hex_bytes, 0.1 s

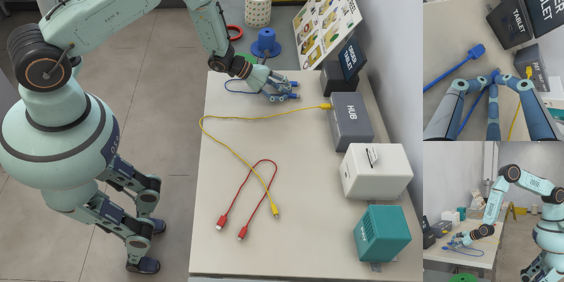R 209 795 845, 85 50 -18, 6 -43 -90, 8, tips 0 -12 146, 10 6 146, -11 6 146. Base. Camera 812, -4 78 63, 100 5 0

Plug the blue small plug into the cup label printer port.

7F07F980A800800800FAA80080D7EA7E97FB7EB8077F97EB800800800
